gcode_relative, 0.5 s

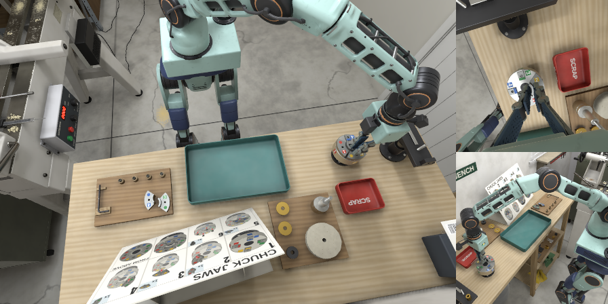R 481 466 104, 1 0 -100, 100 0 1, 9. Base. Camera 742 29 809, -41 5 -91, 16 99 -2

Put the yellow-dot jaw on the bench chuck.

G91 G1 X0.8 Y1.2 Z-2.0 A0.0 B-0.2 C0.1 S19.2
